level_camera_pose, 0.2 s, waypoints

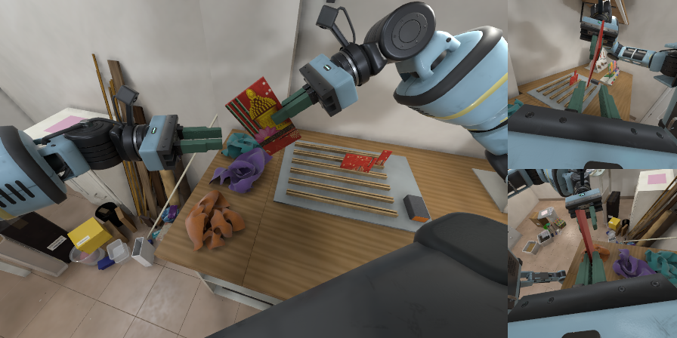R 45 192 317, -82 56 -12, -14 1 99, 3. L -74 229 296, 99 5 15, 15 0 -99, 26. Base. Camera 511, 0 73 68, 100 0 0
R511548329418556488486501599003 L481557324599505515515500401026 B500500500

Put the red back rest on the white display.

R504550328418555487485501599000 L482557324599505515515499401026
